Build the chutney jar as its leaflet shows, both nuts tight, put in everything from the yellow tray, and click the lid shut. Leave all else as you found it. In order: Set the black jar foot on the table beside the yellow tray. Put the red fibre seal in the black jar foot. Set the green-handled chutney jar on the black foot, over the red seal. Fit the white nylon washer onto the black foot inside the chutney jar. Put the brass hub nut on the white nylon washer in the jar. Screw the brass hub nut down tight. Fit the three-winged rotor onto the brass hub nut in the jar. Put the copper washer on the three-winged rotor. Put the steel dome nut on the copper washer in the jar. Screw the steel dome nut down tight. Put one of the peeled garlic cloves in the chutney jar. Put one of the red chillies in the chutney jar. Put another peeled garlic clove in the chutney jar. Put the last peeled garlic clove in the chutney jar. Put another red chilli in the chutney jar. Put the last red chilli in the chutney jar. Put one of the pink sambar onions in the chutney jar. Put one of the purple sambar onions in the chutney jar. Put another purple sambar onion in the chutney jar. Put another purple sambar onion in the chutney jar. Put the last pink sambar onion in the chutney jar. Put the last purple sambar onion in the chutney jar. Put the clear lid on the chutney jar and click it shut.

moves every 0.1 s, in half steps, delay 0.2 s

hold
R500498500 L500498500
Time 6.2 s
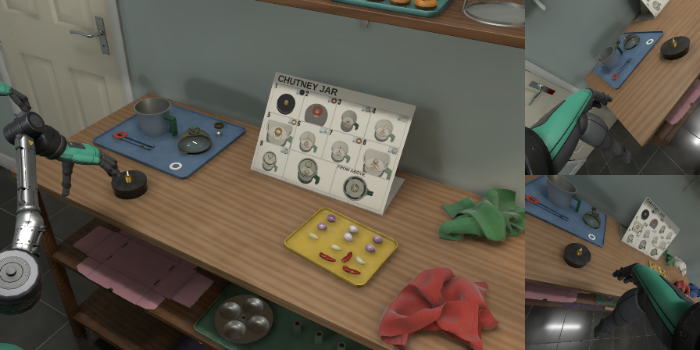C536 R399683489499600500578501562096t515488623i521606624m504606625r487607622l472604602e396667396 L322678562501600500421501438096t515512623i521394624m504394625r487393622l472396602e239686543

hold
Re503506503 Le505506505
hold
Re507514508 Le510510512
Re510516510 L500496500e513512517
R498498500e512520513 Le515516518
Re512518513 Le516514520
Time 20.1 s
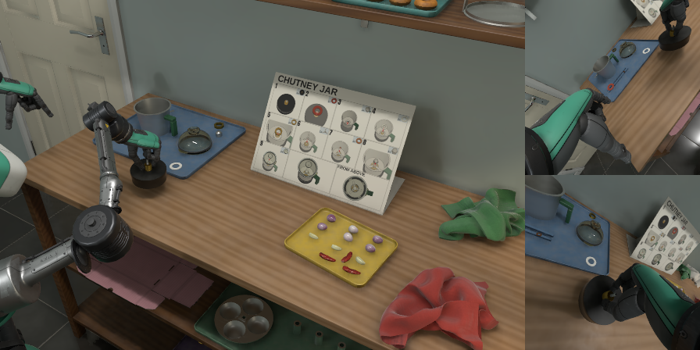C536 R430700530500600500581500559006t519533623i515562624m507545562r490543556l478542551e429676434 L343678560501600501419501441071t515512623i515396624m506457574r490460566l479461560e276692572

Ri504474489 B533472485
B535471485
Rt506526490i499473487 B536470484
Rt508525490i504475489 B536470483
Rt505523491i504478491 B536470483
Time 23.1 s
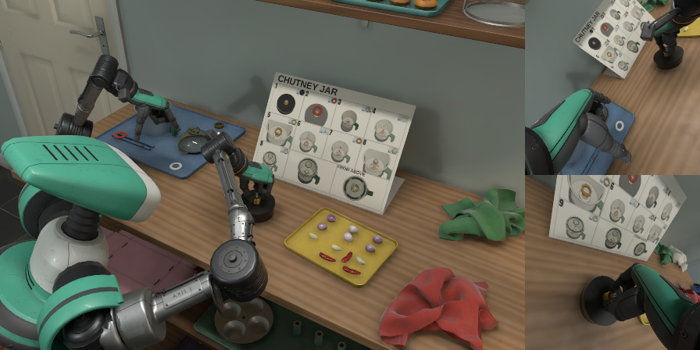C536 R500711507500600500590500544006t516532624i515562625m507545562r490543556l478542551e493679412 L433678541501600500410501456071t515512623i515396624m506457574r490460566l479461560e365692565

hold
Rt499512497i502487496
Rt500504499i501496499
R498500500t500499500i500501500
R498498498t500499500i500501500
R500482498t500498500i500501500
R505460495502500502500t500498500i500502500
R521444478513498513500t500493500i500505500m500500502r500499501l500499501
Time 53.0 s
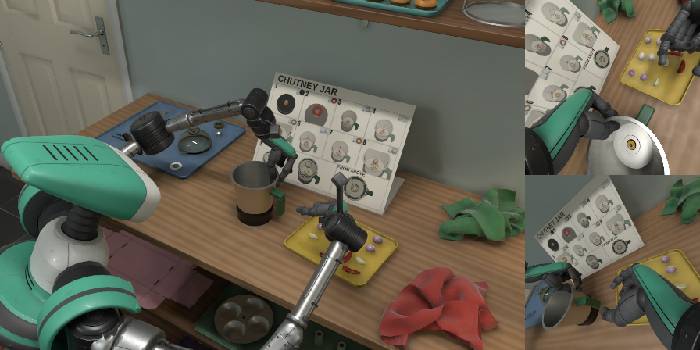C536 R532693476434541563575528560026t515519624i515575625m507543574r490540566l479539560e495705372 L513696510477596482410472468000t514459624i523449626m506447624r490457556l478458551e430678539

Lt500501500i502500500m499500500
L498498498500500500500t500501500i504499500m499498500
Lt500501499i501498500m500497500
Lt500501499i500498500m500497500
Lt501504499i500493500m500494500r500501501l500501501
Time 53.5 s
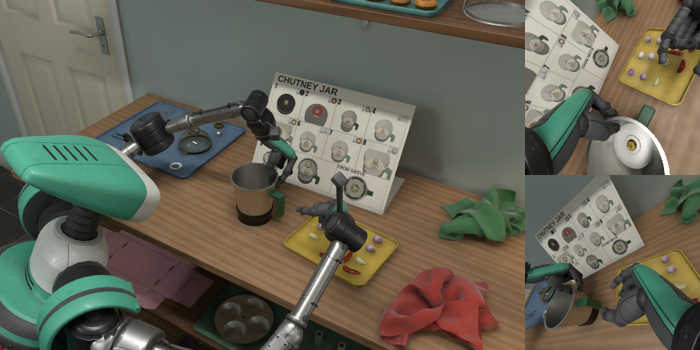C536 R532693476434541563575528560026t515519624i515575625m507543574r490540566l479539560e495705372 L513697510477596482410472468001t514462625i523447626m506446624r490457556l478458551e429679540

Lt501509500i500490500m500489501r500500503l500500503
Lt501511500i501486500m500488501r500501504l500501504
Lt500507500i501491499m500493500r500502507l501503504
Ll501502505
Lm501500500r500501505
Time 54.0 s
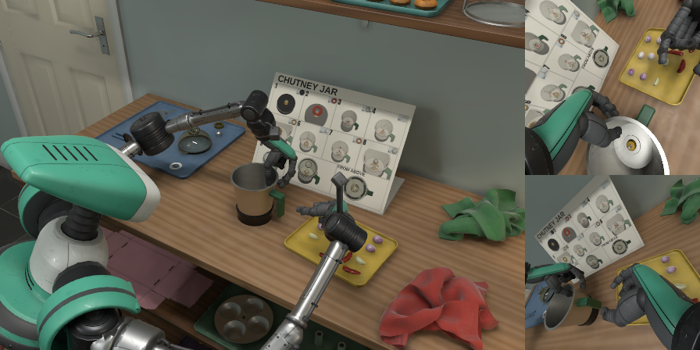C536 R532693476434541563575528560026t515519624i515575625m507543574r490540566l479539560e495705372 L513697510477596482410472468023t515472624i523434626m506433625r490458560l478459554e429679540

Lr500500502
Lr500500501l500500502
Lr500500501l500500501
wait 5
L500486500
L500470500
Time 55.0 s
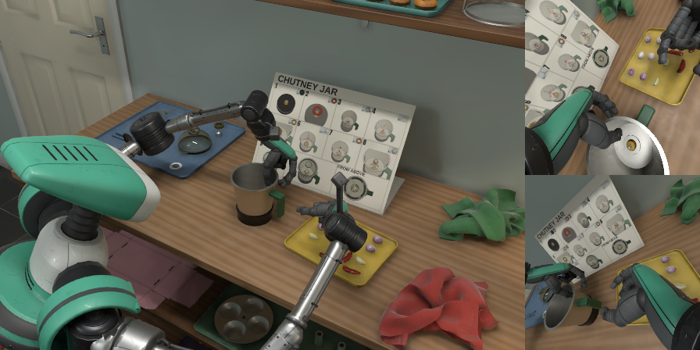C536 R532693476434541563575528560026t515519624i515575625m507543574r490540566l479539560e495705372 L513697510477596482410472468026t515474624i524432625m507432625r490460566l479461560e429679540

L500452500
L498446500
L498452500
L500464500
L500478500
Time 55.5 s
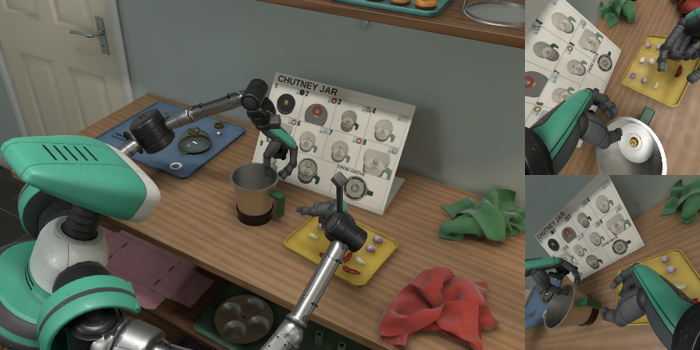C536 R532693476434541563575528560026t515519624i515575625m507543574r490540566l479539560e495705372 L513688510477596482410472468026t515474624i524432625m507432625r490460566l479461560e431675536

hold
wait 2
Lt500501501i500499501m500501500
Lt500509502i499489503m499508496
Lt500522502i497476502m498521477
Lt501529500i495472499m499522461
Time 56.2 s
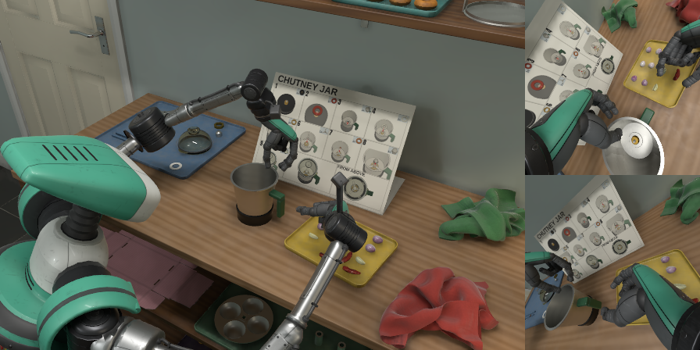C536 R532693476434541563575528560026t515519624i515575625m507543574r490540566l479539560e495705372 L513683510476596482410472468027t515475625i524431626m507433625r490460566l479461560e431672533

Lt501528497i496476496m499511461
Lt500518496i497485496m501502475
Li496493498m501502491
Lm501501495
Lt500501500
